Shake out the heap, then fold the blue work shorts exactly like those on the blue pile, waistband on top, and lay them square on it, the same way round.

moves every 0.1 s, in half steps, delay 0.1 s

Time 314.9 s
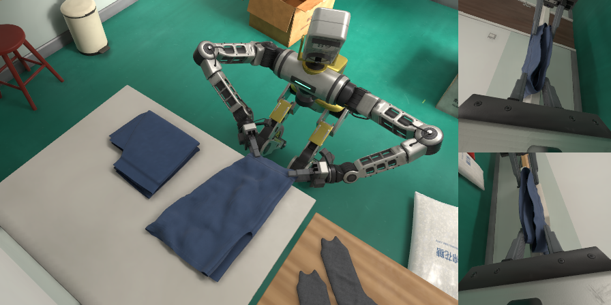C556 R531764423523503403497400496037e480728528 L557762405400505494504600506031e677734426

R502494502500500500490 L500500500500500500490
R500496502500500500490 L500498500500500500490
R500498502
R500498500500500500497
hold
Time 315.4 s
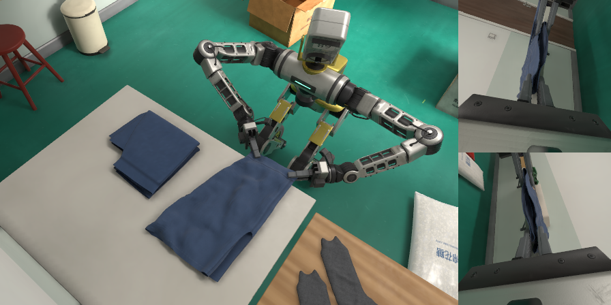C556 R532763423523503403497400496013e481727528 L557762405400505494504600506011e677734426

hold
R502500500500500500495 L500500500500500500495
R502500500500500500495 L500500500500500500495
hold
hold
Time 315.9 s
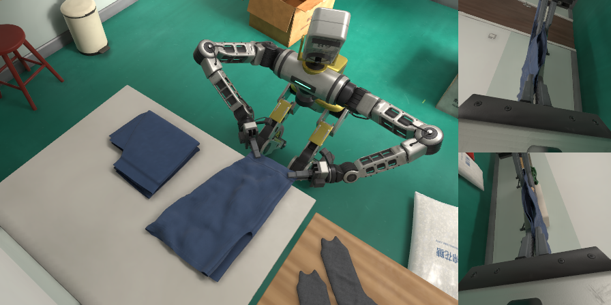C556 R532762423523503403497400496006e481727528 L557762405400505494504600506006e677734426

hold
L500502500500500500490
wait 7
R500498500 L500498500
R500492500e500490500 L500492500e502494500
R500480500e500478500 L500482500e502484500
